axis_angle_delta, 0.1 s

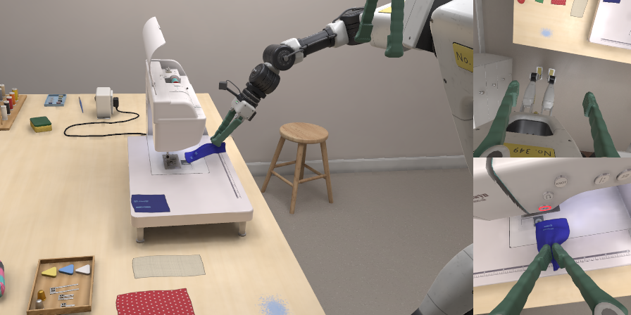R 557 -639 896, 57 -1 -82, 0 -100 0, 2. L 349 -64 1328, 0 0 -100, 0 -100 0, 124. Camera 842 890 1517, -21 -89 -40, -98 20 6

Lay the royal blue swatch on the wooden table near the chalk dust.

right position: -1.1 1.2 4.2; rotation: 0.74 0.46 0.49 0.3; gripper: 0.4
left position: 0.0 0.0 0.0
